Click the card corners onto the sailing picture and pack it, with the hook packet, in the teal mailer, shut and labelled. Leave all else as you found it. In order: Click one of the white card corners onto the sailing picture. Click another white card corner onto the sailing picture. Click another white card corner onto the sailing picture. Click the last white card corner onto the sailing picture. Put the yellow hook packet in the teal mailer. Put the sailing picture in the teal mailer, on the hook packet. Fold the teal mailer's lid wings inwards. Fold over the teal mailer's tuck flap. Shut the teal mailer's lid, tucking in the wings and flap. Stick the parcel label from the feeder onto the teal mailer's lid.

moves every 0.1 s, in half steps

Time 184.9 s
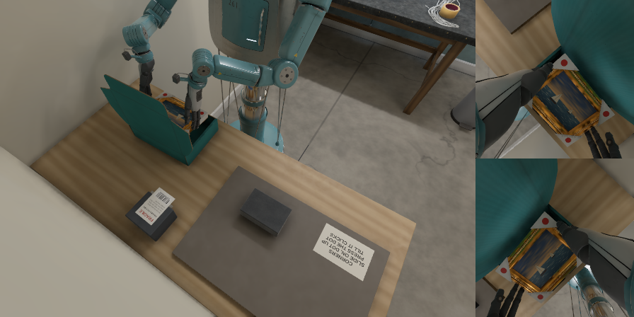C558 R425681433563554444444581517030t555604574i527643597m504653602e413653527 L442681422422555529459419542030t555396574i527356596m504347602e536656436

hold
Ri498486513
Ri498486513 Li499512512
R524498490
R522504486495494487500 L478500511509506511500i499513512
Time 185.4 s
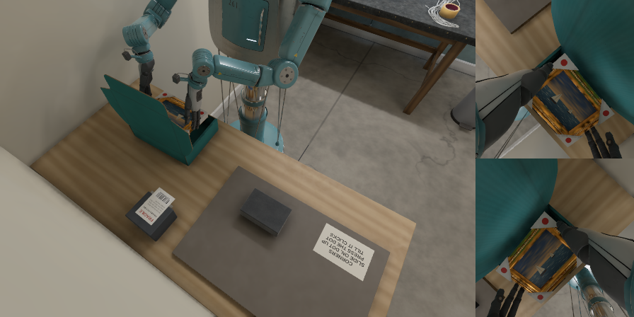C558 R425681433563554444444581517030t555604574i527643597m505653602e413653527 L442681422422555529459419542030t555396574i527356596m504346602e536656436

R519514479497494486500 L474508506510506510500
R515522471500496486500 L471518500513504509500
R514530468501496484500i498487512 L470526499514504507500
R515534471501496484500m500487513 L470532501514504507500
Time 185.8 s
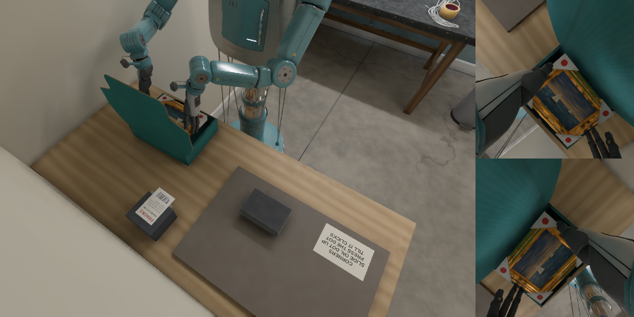C558 R423686431564555447447582521030t555604574i527643597m505653602e414653523 L441686420423555532457418538030t555396574i527357597m504347602e534654436

R517536475500496483500 L472532505514504507500
R519536479500496483500 L476532508514502507500
R521536483498496484500m500487513 L477532509514502507500
R523530484497496486500m500487512 L477528513e489496505
